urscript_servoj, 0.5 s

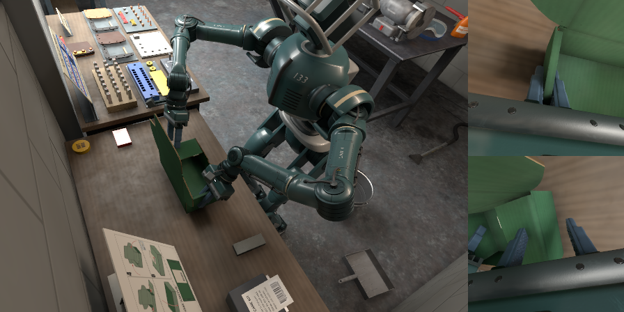R joints 87 40 -94 106 -98 59 -111, 490 -73 859, 24 37 -89, 2 -92 -38, 60. L joints 94 44 -115 119 -138 66 -87, 493 167 814, 59 1 -81, 1 -100 0, 9. Torso joints 312. Base. Camera 727 595 1647, -39 -51 -77, -87 48 13
servoj([1.5186, 0.7060, -1.6412, 1.8479, -1.7174, 1.0239, -1.9356]) # right
rq_move(116) # right
servoj([1.6320, 0.7655, -2.0143, 2.0756, -2.4131, 1.1445, -1.5242]) # left
rq_move(233) # left
set_torso([0.312])
set_base([0.000, 0.000, 0.0000])

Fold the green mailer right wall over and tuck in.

servoj([1.5869, 0.5018, -1.7429, 1.8048, -1.8650, 1.1548, -1.7360]) # right
rq_move(125) # right
servoj([1.6311, 0.7608, -2.0131, 2.0747, -2.4105, 1.1383, -1.5262]) # left
rq_move(255) # left
set_torso([0.311])
set_base([0.000, 0.000, -0.0004])
